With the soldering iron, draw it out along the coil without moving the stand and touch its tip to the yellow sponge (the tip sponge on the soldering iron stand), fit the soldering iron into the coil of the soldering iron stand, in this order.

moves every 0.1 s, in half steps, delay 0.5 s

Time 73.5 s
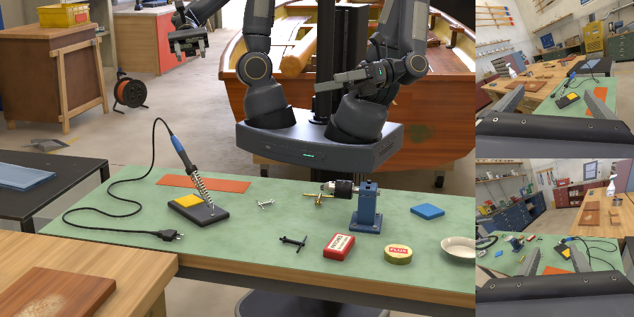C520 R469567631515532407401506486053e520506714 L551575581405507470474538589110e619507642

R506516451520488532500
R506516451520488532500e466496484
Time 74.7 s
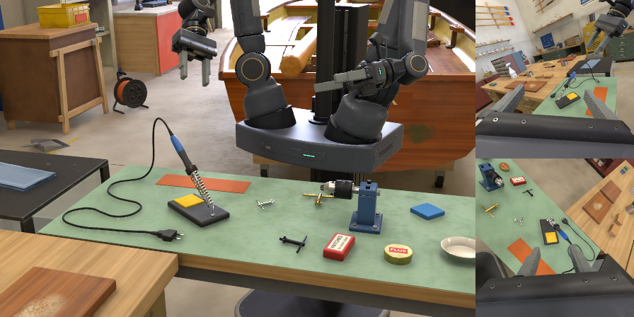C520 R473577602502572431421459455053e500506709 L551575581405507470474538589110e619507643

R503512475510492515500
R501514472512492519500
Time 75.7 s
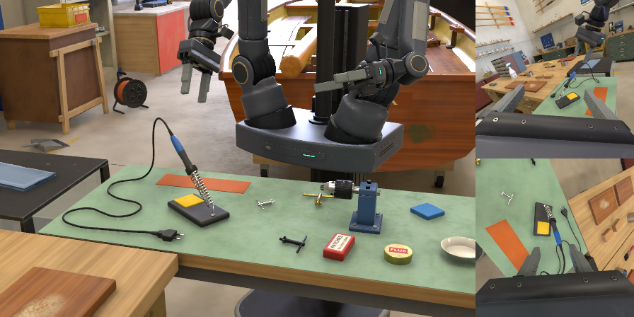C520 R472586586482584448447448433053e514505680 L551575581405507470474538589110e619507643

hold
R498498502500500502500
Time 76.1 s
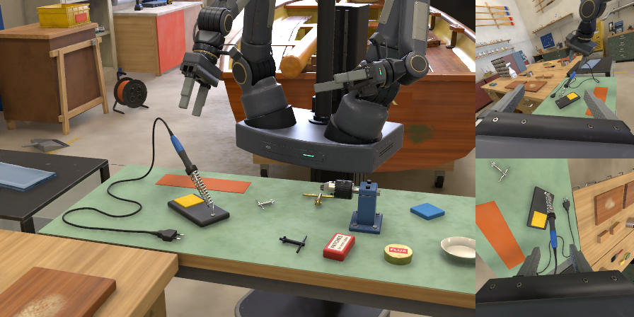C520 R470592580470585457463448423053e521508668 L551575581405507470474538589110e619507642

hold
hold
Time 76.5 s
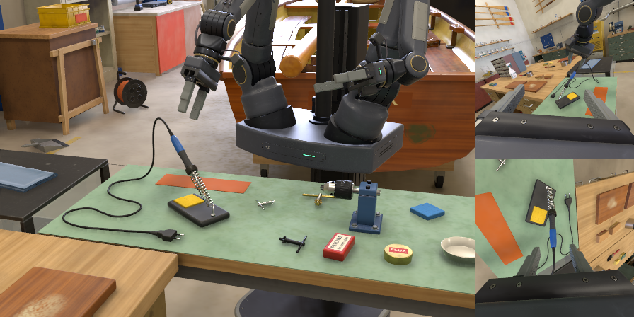C520 R469592580467585458465448422053e523509666 L551575581405507470474538589110e619507642

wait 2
R491524489
R483552476
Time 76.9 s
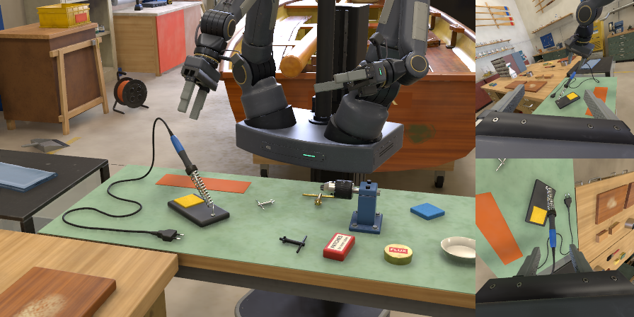C520 R469592580467585458465448422053e523509666 L551575581405507470474538589110e619507642

R478572468
R480574468498500498500
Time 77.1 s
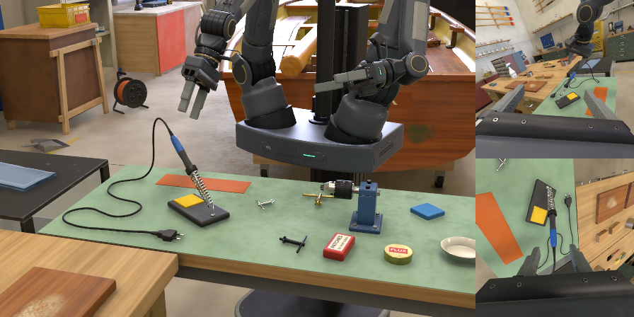C520 R469592580467585458465448422053e523509667 L551575581405507470474538589110e619507642

R481566472e487532439
R483550476e498532448
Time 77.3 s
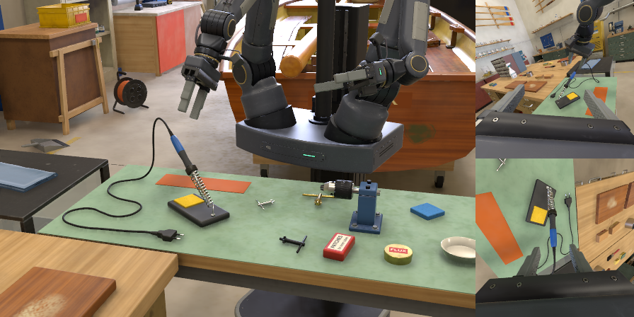C520 R469592580467585458465448422053e522509665 L551575581405507470474538589110e619507642

R488534483e502524462
R493520493
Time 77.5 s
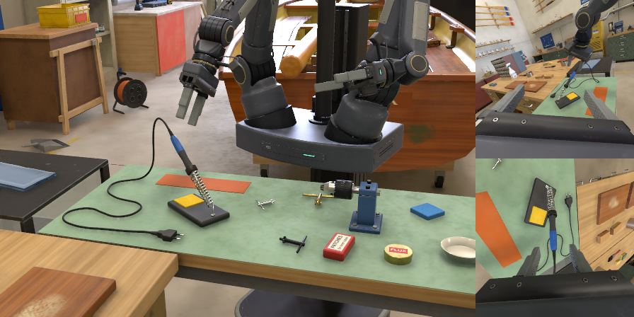C520 R467599577467585459465448422053e521512658 L551575581405507470474538589110e619507642

R496506498 L500498504
hold
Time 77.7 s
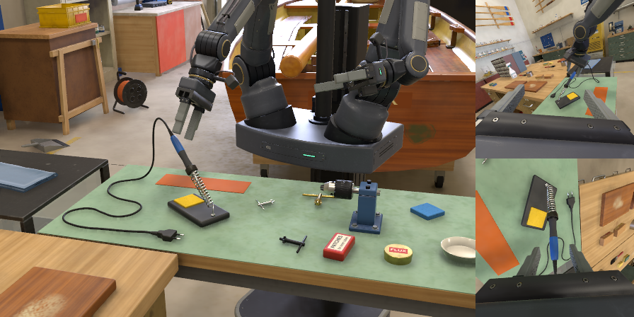C520 R465608573468585458464448422053e519515651 L551575581405507470474538589110e619507642

hold
hold
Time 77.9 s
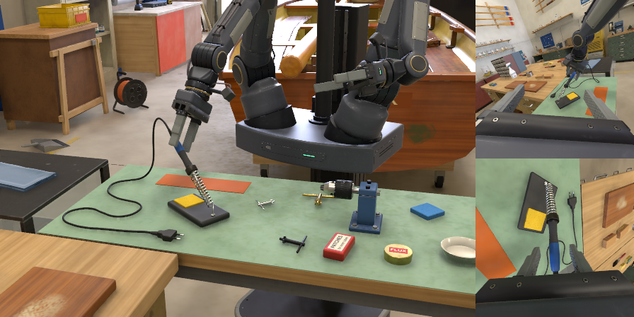C520 R463613570468585458464448422053e519518647 L551575581405507470474538589110e619507642

R500500502500500500460
R500500502500500500460
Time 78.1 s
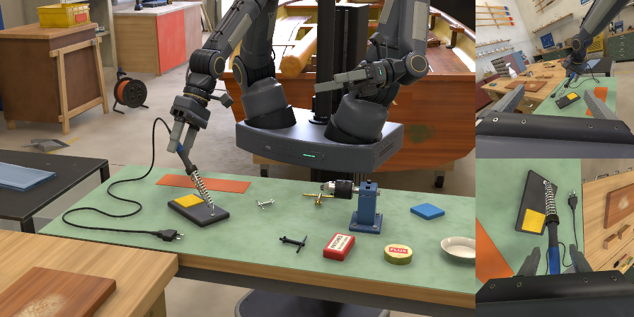C520 R462614570468585458465448422053e519519646 L551575581405507470474538589110e619507642

R500498504500500500460
R500498504
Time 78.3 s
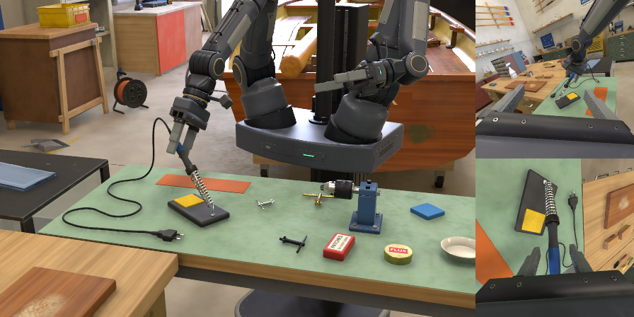C520 R462614570468585458465448422053e519519646 L551575581405507470474538589110e619507642

hold
R500498502498500500460
R500498502498500500472
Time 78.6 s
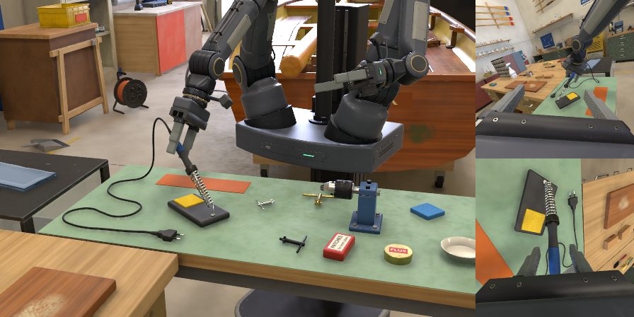C520 R462615569468585458465448422053e519519645 L551575581405507470474538589110e619507642

hold
hold
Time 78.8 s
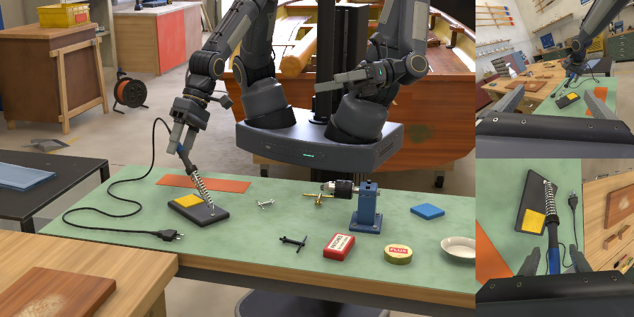C520 R462614570468585458465448422049e519519646 L551575581405507470474538589110e619507642

hold
R498498504
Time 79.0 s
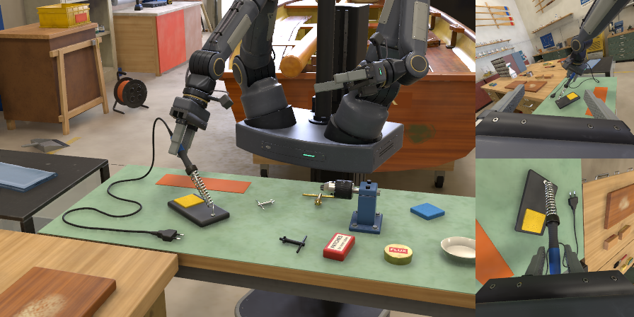C520 R462614570468585458465448422021e519519646 L551575581405507470474538589110e619507642

R497494506
R493488513e507498505
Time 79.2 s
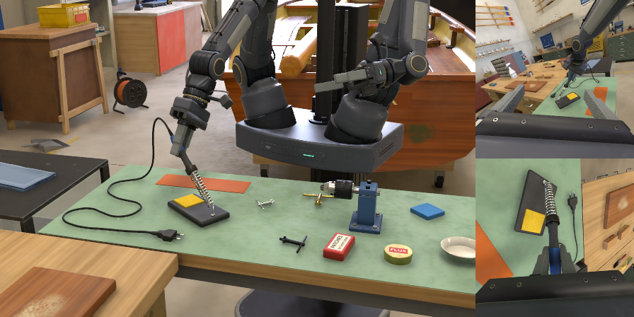C520 R462614569468584457465447423018e519519646 L551575581405507470474538589110e619507642

R486478522
R481470528
R474460537
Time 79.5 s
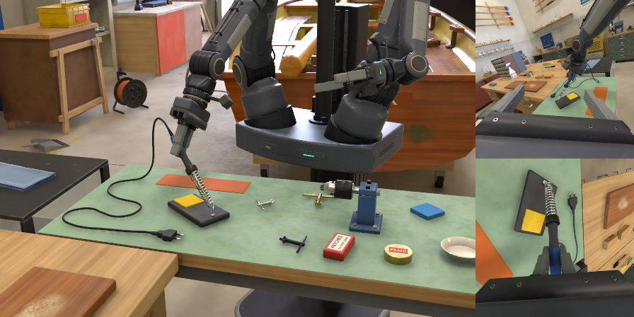C520 R462614569468584457465447423018e519519646 L551575581405507470474538589110e619507642

R471454544
R465450548
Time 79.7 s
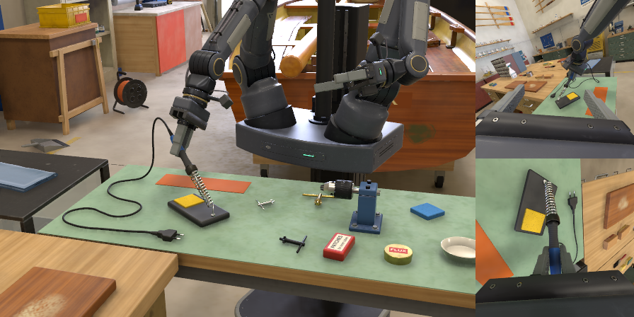C520 R462614570468584457465447423018e519518646 L551575581405507470474538589110e619507642

R467450548
R471454544
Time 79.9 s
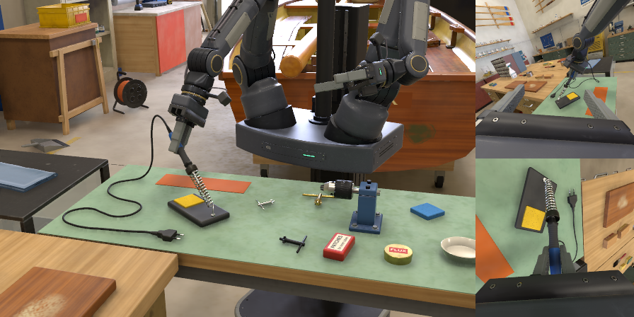C520 R460611572468584457465447423018e518517649 L551575581405507470474538589110e619507643

R474460539
R479468531
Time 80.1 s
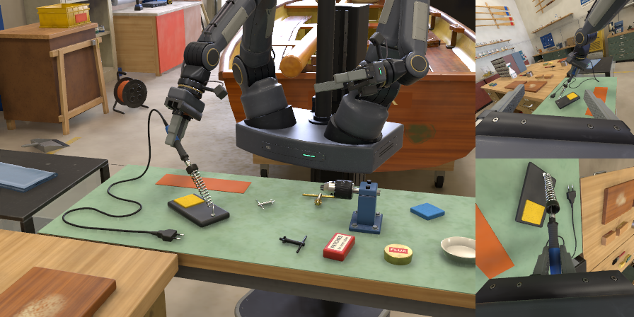C520 R457607576468584457465447423018e517514654 L551575581405507470474538589110e619507642

R484478522
R493488511
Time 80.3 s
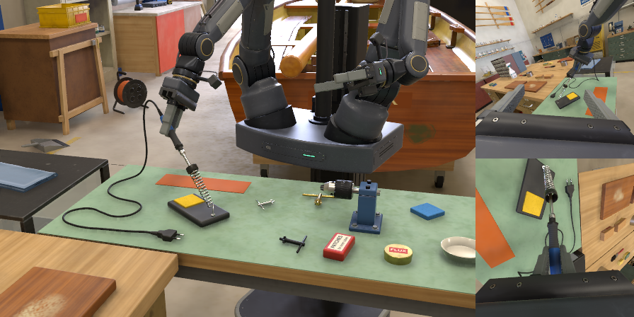C520 R454602581468584457465447423018e515511659 L551575581405507470475538589110e619507642

hold
R500498502
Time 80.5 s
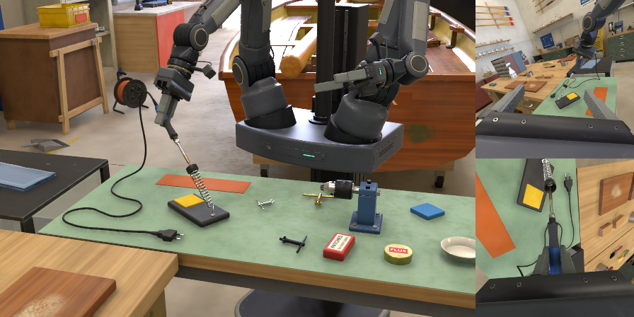C520 R451597586468584457465447423018e514509663 L551575581405507470475538589110e619507642

hold
hold
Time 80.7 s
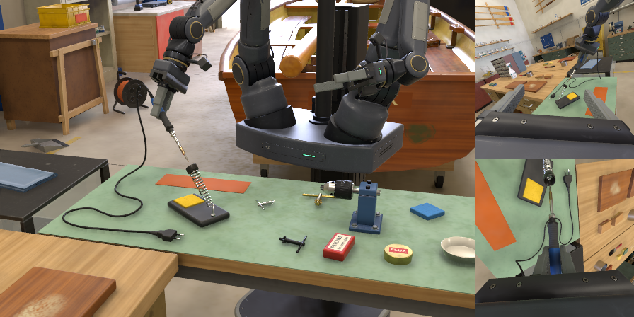C520 R449594588468584457465447423018e513508666 L551575581405507470475538589110e619507642

hold
hold
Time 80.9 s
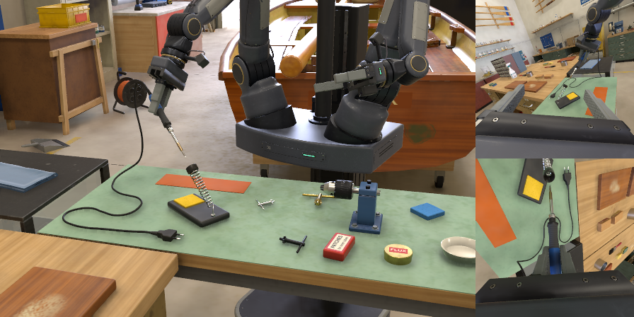C520 R448593589468584457465447423018e513508666 L551575581405507470475538589110e619507642

hold
R499514506
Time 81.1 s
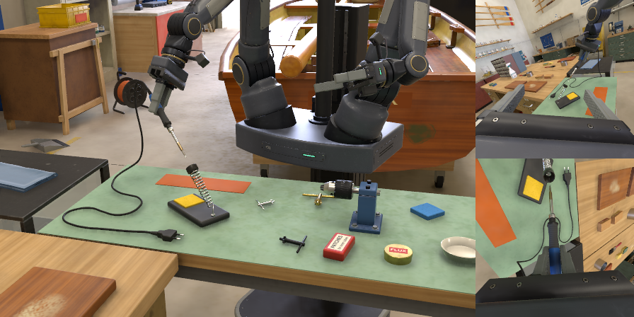C520 R448593589468584457465447423018e513508666 L551575581405507470474538589110e619507642

R495534509
R495560507
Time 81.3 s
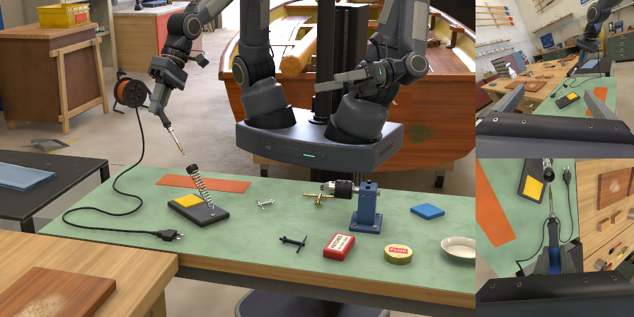C520 R448593589468584457465447423018e513508666 L551575581405507470475538589110e619507642

R498576502
R502582500
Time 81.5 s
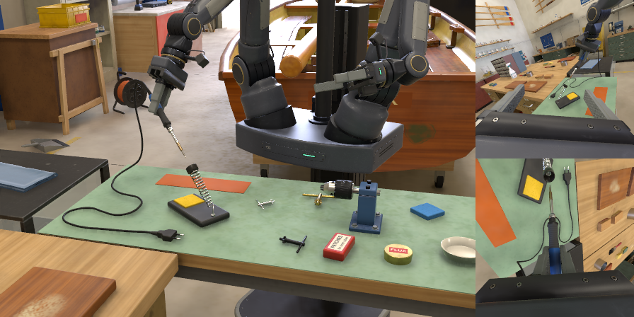C520 R448593589468584457465447423018e513508666 L551575581405507470474538589110e619507642

R504578500e481522454
R504562500500500500500e501524452
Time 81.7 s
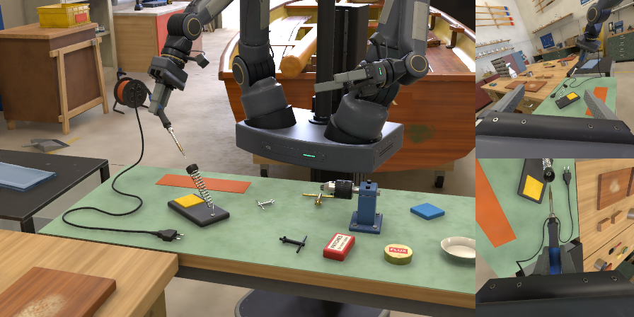C520 R448596590468584457465447423018e512509665 L551575581405507470474538589110e619507642

R504542500e513524458
R502526502e513518470
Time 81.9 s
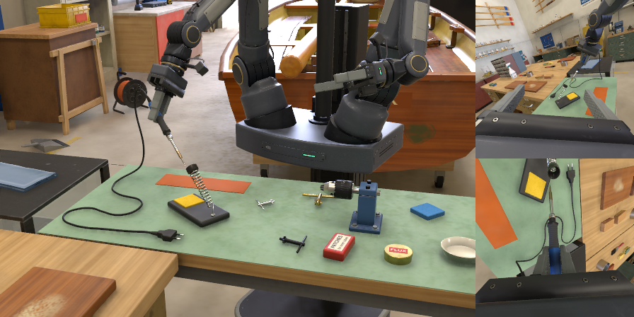C520 R447603590468584457465447423018e509510661 L551575581405507470474538589110e619507643

R500516502e508512481
R498508502e505506487
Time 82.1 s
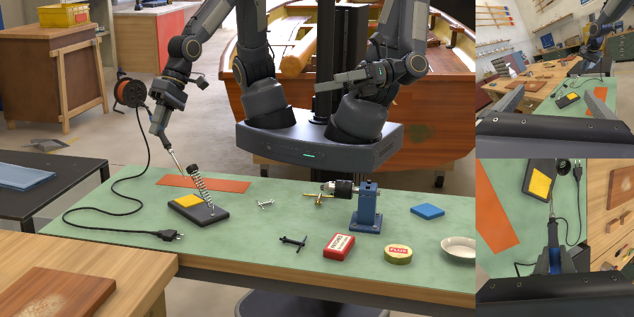C520 R447612589468584457465447423018e507512656 L551575581405507470474538589110e619507642

hold
hold
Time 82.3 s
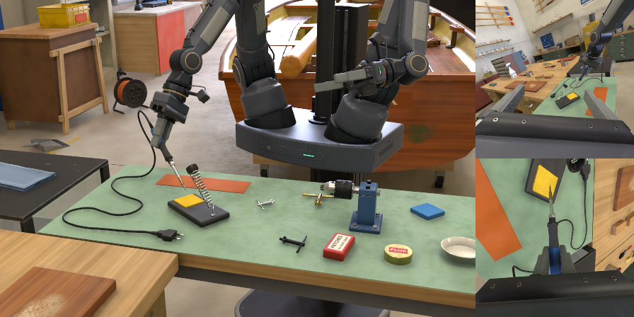C520 R448618589467585458465448423018e509515652 L551575581405507470474538589110e619507643

hold
R499484506
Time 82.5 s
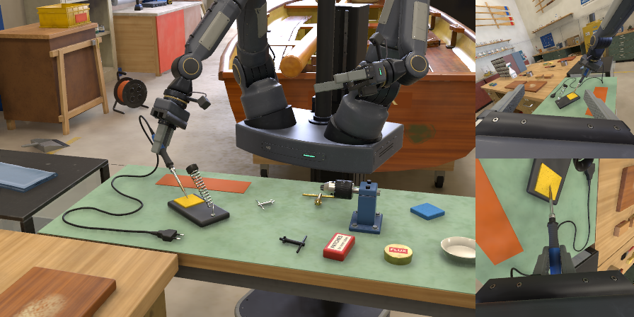C520 R448621589467584457465447423018e509516650 L551575581405507470474538589110e619507643

R497462508
R497436508
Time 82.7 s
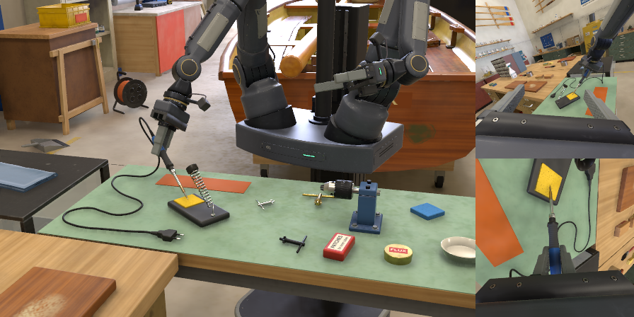C520 R448621589468584457464447423018e509516649 L551575581405507470475538589110e619507642

R495420511
R495414511
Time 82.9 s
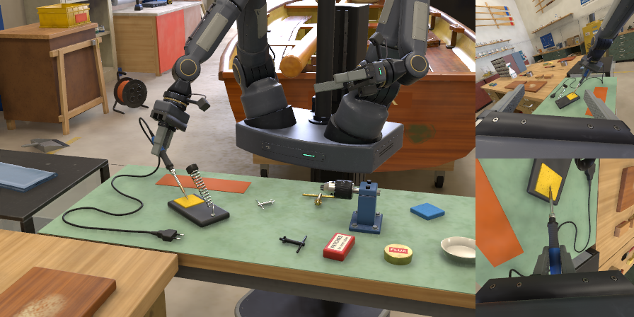C520 R448621589468584457464447423018e509516649 L551575581405507470474538589110e619507642

R495418509
R500434502
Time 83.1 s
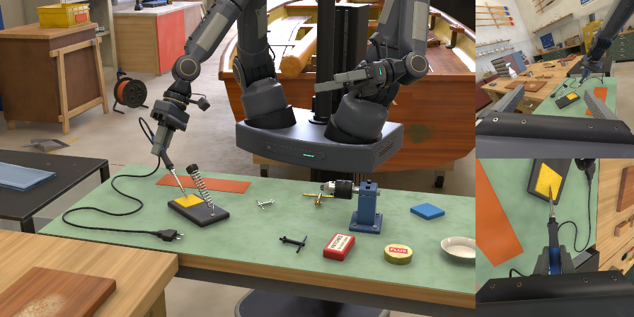C520 R447619589468584457465447423018e513516650 L551575581405507470474538589110e619507642

R504448496
R509472489
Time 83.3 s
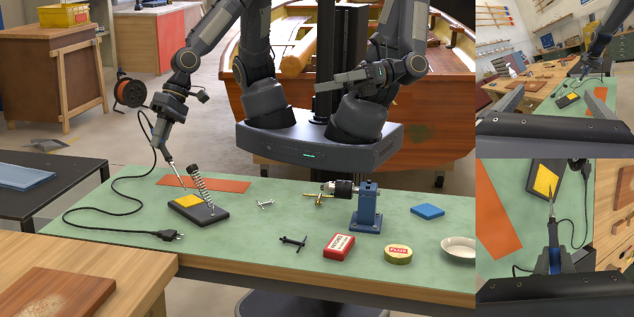C520 R447612590468585457465447423018e517514653 L551575581405507470474538589110e619507642

R513490486
R516508482
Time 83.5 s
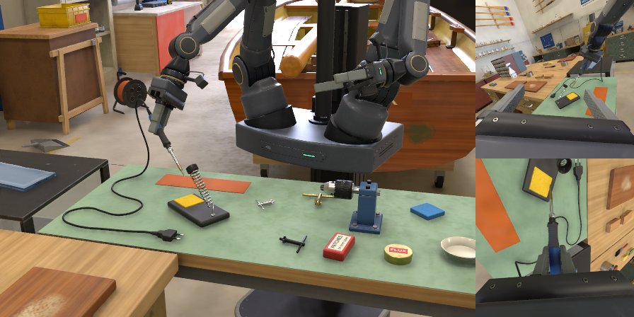C520 R446603591468584457465447423018e521513655 L551575581405507470474538589110e619507642

R518522478
R521532471
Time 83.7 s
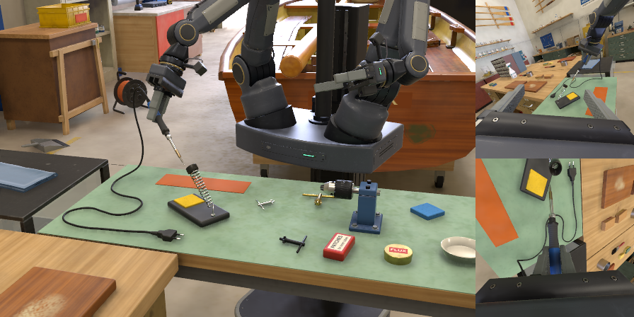C520 R447596591468584457465447423018e524513657 L551575581405507470475538589110e619507642

R526536467
R530540462
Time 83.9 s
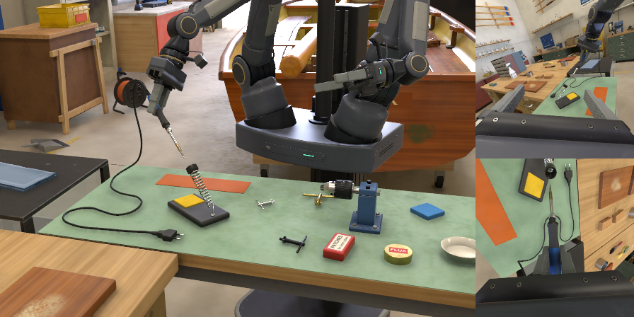C520 R448594590468585458465448423018e526514656 L551575581405507470474538589110e619507642

R530542462
R530542462
